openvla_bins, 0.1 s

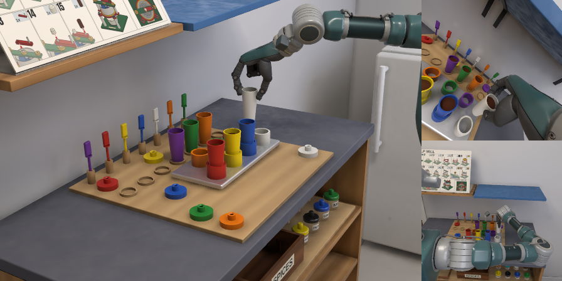R 96 -119 1494, -13 88 45, -88 -31 35, 32, tips 14 23 124, 24 70 125, 6 71 125, -10 42 56, -22 42 51. Base. Camera 613, -2 -92 -38

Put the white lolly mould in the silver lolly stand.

134 132 125 128 128 128 46 128 128 128 128 128 128 128 128 128 128 128 128 128 128 128 128 128 128
